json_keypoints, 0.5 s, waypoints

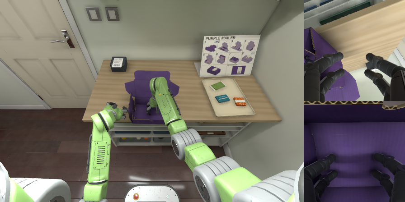R 579 -30 18, 2 1 -100, 1 100 1, 72, tips 19 -43 146, 18 45 147, -18 43 146, -18 -43 147. L 531 194 117, 71 1 -71, 24 93 26, 42, tips 18 29 147, 18 -29 146, -18 -28 147, -18 29 147. Base. Head 0 53. Camera 104 1 759, 60 0 -80, 0 -100 0
{"right": {"points": [576.0, -31.1, 137.6, 578.3, -75.7, 17.1, 579.0, 15.8, 18.1], "thumb": [18.8, -42.9, 146.3], "index": [18.4, 44.6, 146.6], "middle": [-18.4, 42.6, 146.4], "ring": [-18.4, -43.1, 146.5]}, "left": {"points": [445.9, 192.8, 201.9, 538.4, 223.6, 125.4, 523.3, 165.2, 109.0], "thumb": [18.1, 29.2, 146.7], "index": [18.4, -29.2, 146.4], "middle": [-18.4, -27.5, 146.8], "ring": [-18.4, 29.3, 146.7]}, "base": [0.0, 0.0, 0.000], "head": [0.001, 0.923]}

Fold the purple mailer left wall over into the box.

{"right": {"points": [574.6, -32.6, 128.1, 575.8, -77.0, 7.3, 575.9, 15.9, 8.9], "thumb": [18.8, -43.2, 146.3], "index": [18.4, 46.0, 146.6], "middle": [-18.4, 42.9, 146.4], "ring": [-18.4, -42.8, 147.9]}, "left": {"points": [460.3, 121.8, 205.0, 545.7, 152.3, 120.5, 544.8, 90.1, 119.9], "index": [18.4, -29.1, 146.5], "middle": [-18.4, -29.4, 146.6], "ring": [-18.4, 29.6, 146.7]}, "base": [0.1, 0.1, 0.000]}
